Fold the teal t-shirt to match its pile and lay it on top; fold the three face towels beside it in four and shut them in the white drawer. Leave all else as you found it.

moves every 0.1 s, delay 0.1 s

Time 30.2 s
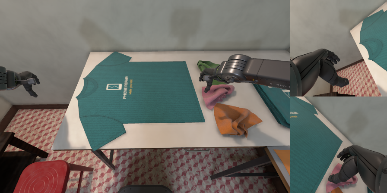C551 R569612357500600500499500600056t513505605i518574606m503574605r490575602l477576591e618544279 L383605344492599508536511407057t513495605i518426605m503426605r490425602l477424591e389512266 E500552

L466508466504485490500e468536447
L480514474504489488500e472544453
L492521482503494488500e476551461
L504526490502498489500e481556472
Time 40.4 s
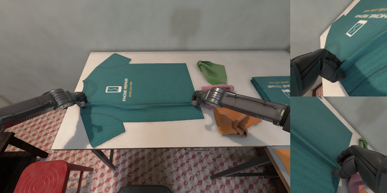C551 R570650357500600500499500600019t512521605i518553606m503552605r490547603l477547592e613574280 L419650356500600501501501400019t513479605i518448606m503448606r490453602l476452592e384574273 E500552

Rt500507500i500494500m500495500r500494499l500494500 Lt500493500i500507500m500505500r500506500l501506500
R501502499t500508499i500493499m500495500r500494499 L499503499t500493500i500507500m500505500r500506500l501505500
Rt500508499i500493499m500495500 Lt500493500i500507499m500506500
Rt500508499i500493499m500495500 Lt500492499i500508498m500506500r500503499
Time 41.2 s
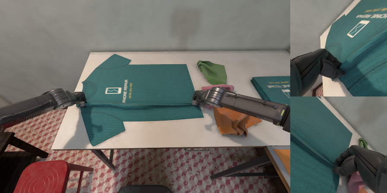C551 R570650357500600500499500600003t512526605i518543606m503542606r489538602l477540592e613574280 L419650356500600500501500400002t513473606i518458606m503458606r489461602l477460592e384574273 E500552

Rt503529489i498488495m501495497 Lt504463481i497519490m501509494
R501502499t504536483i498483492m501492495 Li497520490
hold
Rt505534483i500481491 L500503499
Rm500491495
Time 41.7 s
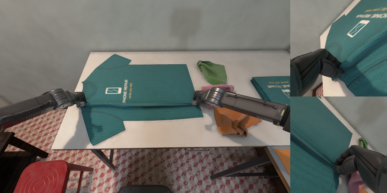C551 R570650357500600500499500600001t512530605i517544606m504543606r489538602l477540592e613574280 L418650356500600500501500400000t513470605i518457606m505458606r489461602l477460592e384574273 E500552

R500503500 L500502499
Rm501491495
Ri499480491
R501502499
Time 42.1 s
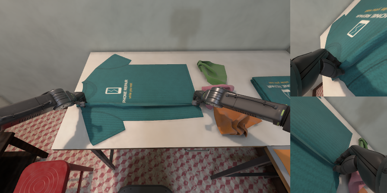C551 R570650357500600500499500600000t512530605i517544606m501541605r489538602l477540592e613574280 L419650356500600500501500400000t513470605i518457606m505458606r489460602l477460592e384574273 E500552

Rt505534482
Rm503491495
Rt505535482
hold
Rm503491496
hold
Ri498480490
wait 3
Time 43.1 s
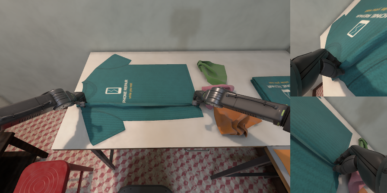C551 R570650357500600500499500600000t513530605i519543606m502541605r489538602l477540592e613574280 L418650356500600500501500400000t513470605i518457606m505458606r489460602l477460592e384574273 E500552

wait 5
R500497500 L500497499
R500491500 L500491499
R501481500 L499482500
R501473499 L499473500
R502469498 L499468499
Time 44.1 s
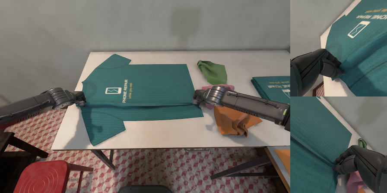C551 R570647357500600500499500600000t513531605i519544606m502541606r489538602l477540592e614573279 L418647355500600500501500400000t514470605i519457606m505458606r489460602l477460592e383573272 E500552

R501467499 L499467499
R502467500 L499467499
R501468501 L499468500
R501473500 L500472500
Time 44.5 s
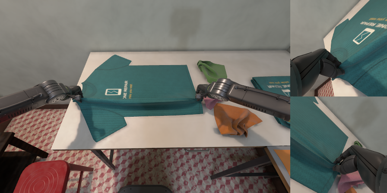C551 R571637357500600500499500600000t514531605i519544606m502541606r489538602l477540592e617569278 L418637355500600500502500400000t514470605i519457606m505458606r489460602l477460592e381569270 E500552

R501478499 L500478499
R500486499
L499493499
L500497499500501500500
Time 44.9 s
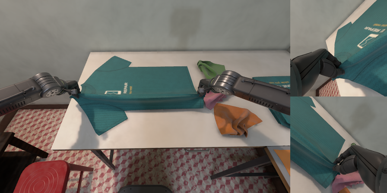C551 R571629357500600500499500600000t514531605i519544606m502541606r489538602l477540592e618566277 L418629355500600500501500400000t514470605i519457606m505458606r489460602l477460592e380566269 E500552

hold
hold
hold
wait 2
R501500499
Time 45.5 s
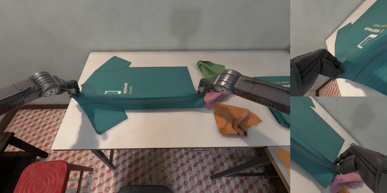C551 R571628357500600500499500600000t514531605i519544606m502541606r489538602l477540592e618566277 L418628355500600500501500400000t514470605i519457606m505458606r489460602l477460592e380566269 E500552

hold
R501500499
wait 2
R500493500501501499500 L500492501
R500484502 L500484502501499500500
R500474504502500500500 L499474505502499500500
R500466507503500500500e502487501 L499467507503500500500
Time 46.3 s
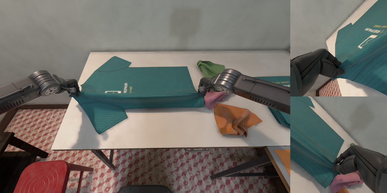C551 R571627358501600500499500600000t514531605i519544606m502541606r489538602l477540592e618565277 L418626356500600500501500400000t514470605i519457606m505458606r489460602l477460592e380565269 E500552

R500462510504500500500e501484503 L499463510503500500500
R500461512504500500500e499486505 L499461512503500500500
R500462514504500500500 L500462514503499500500
R500464515504500500500 L500464515504499500500
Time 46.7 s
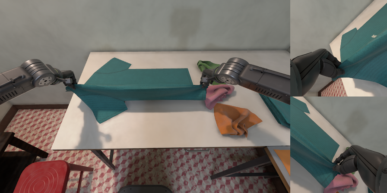C551 R571615361501600504499496600000t514531605i519544606m502541606r489538602l477540592e618561278 L418615359500600504501504400000t514470605i519457606m505458606r489460602l477460592e380562269 E500552

R500466516504500500500 L500465517504500500500
R500467517504500500500 L500467518505500500500e505491512
R500468519505500500500 L500468520505500500500
R500469522505500500500 L499469522505500500500
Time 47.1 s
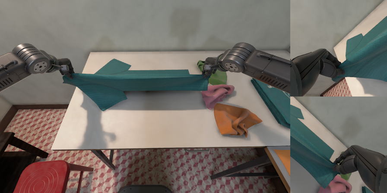C551 R571603367501600509499491600000t514531605i519544606m502541606r489538602l477540592e617558280 L418603365500600508502508400000t514470605i519457606m505458606r489460602l477460592e381560272 E500552

R500471524505500500500 L499471524505500500500
R499472527505500500500 L499472526506500500500
R500473529506500500500 L500474529506500500500
R500475530506500500500 L500475530506500500500
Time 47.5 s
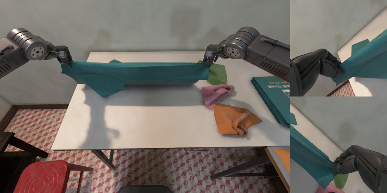C551 R571594376500599514499486599000t514531605i519544606m502541606r489538602l477540592e614556284 L417594374500599514502514401000t514470605i519457606m505458606r489460602l477460592e383557277 E500552

R500479526506500500500 L500480527505500501500
R500484521 L500484521504500501500
R500490512503500500500 L500489512503500500500
R500494505 L500494505
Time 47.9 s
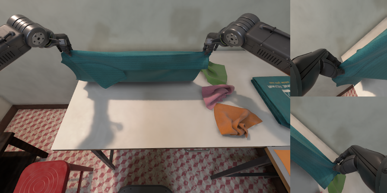C552 R571586385500598520499480598000t514531605i519544606m502541606r489538602l477540592e610554289 L417587384500598519501519402000t514470605i519456606m505458606r489460602l477460592e387556283 E500552

hold
hold
hold
hold
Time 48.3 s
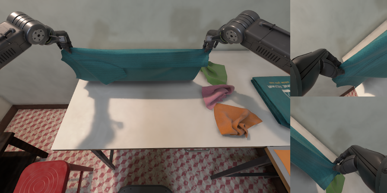C551 R571585387500598521499479598000t514531605i519544606m502541606r489538602l477540592e609554290 L417585385500598520502520402000t514470605i519456606m505458606r489460602l477460592e388556284 E500552

hold
hold
hold
hold
